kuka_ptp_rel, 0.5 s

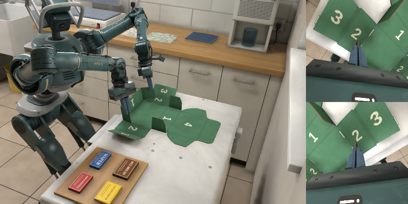R joints 127 28 -120 109 103 -69 99, 462 -110 69, 26 -3 -97, -43 -90 -9, 2. L joints 127 35 -120 110 101 -69 93, 467 142 70, 27 2 -96, 40 -91 10, 2. Torso joints 266. Base. Camera 959 -1080 748, -32 81 -50, 92 39 5

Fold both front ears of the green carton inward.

R: PTP_REL {A1 -4.06, A2 -3.35, A3 5.45, A4 -1.96, A5 -1.20, A6 -0.65, A7 -46.33}
R: GRIP(0.0)
L: PTP_REL {A1 -3.60, A2 -3.63, A3 5.00, A4 -1.24, A5 -0.49, A6 -0.11, A7 -45.83}
L: GRIP(0.2)
